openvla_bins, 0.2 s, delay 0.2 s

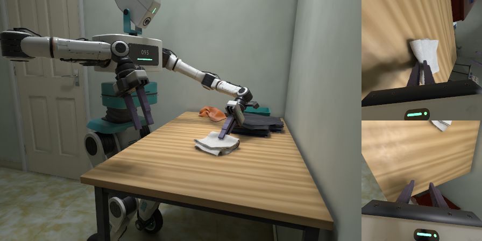R -124 11 805, 32 95 -4, 73 -28 -62, 51. L 185 76 1068, -49 77 -40, -43 -61 -66, 12. Base. Camera 1120, 2 -98 -22

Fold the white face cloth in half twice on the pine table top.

128 128 128 128 128 128 102 128 128 128 128 128 128 14 128 128 128
